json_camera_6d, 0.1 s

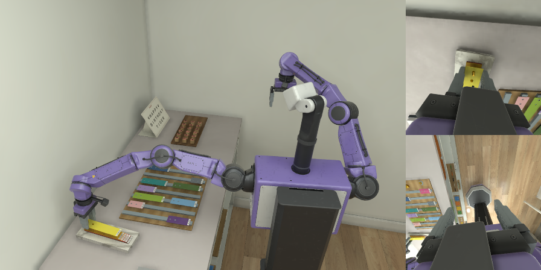R 377 -148 1601, -1 84 54, 100 6 -7, 94. L -486 371 1433, -5 84 55, 32 -51 80, 39. Base. Camera 1998, 1 -84 -54
{"right": {"position": [0.377, -0.148, 1.601], "rotation": [0.093, -0.533, 0.841, 0.996, 0.060, -0.073], "gripper": 0.094}, "left": {"position": [-0.486, 0.371, 1.433], "rotation": [-0.945, -0.215, 0.247, 0.323, -0.506, 0.800], "gripper": 0.039}, "base": [0.000, 0.000, 0.000]}

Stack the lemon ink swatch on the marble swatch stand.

{"right": {"position": [0.377, -0.148, 1.601], "rotation": [0.094, -0.533, 0.841, 0.996, 0.059, -0.073], "gripper": 0.094}, "left": {"position": [-0.486, 0.378, 1.436], "rotation": [-0.946, -0.185, 0.266, 0.324, -0.505, 0.800], "gripper": 0.033}, "base": [0.000, 0.000, 0.000]}
